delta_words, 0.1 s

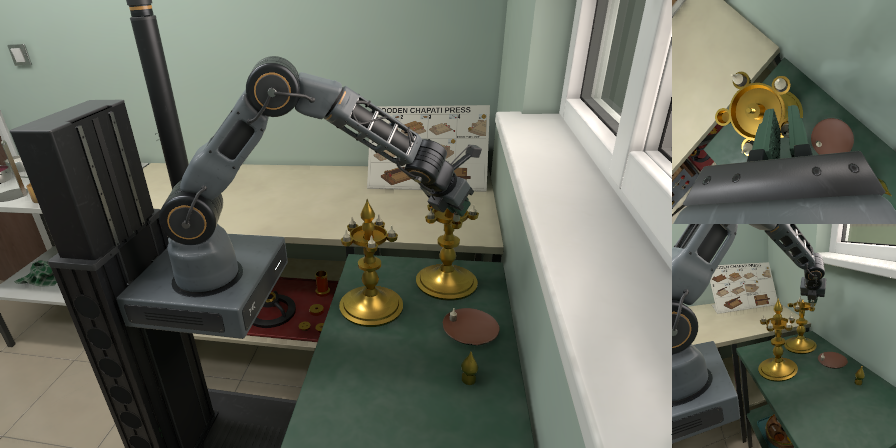R 255 503 1003, 50 76 41, 63 1 -78, 14. Base. Camera 757, -3 47 88, 100 6 0

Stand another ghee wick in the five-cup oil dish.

R down 13 close 3
